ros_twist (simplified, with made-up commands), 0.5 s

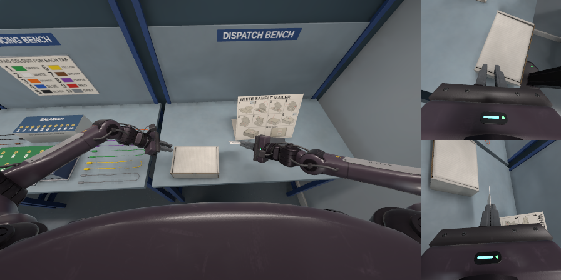R 456 -172 212, 57 61 -54, 71 -4 71, 0. L 477 194 158, 12 -64 -76, -97 -22 3, 16. Base. Camera 124 -3 791, 53 -2 -85, -3 -100 0

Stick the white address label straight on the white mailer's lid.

right_twist: {linear: {x: -0.004, y: 0.239, z: -0.020}, angular: {x: 0.00, y: 0.00, z: 0.03}}
right_gripper: {position: 0.000}
left_twist: {linear: {x: 0.009, y: -0.036, z: -0.008}, angular: {x: 0.01, y: 0.43, z: 0.52}}
left_gripper: {position: 0.000}
cmd_vel: {linear: {x: 0.000, y: 0.000}, angular: {z: 0.000}}
